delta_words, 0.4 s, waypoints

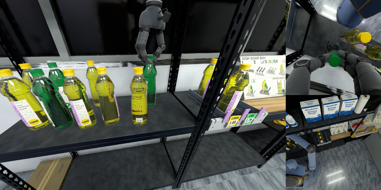R 35 64 465, -3 100 -1, -87 -3 -49, 20, tips 0 -22 176, 15 20 177, -15 22 178. Base. Head 14 29. Camera 350, 0 48 88, 100 0 0

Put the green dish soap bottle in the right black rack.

R right 54 up 5 near 58 ccw 7 close 15t500521491i500485495m500480492 B500500500
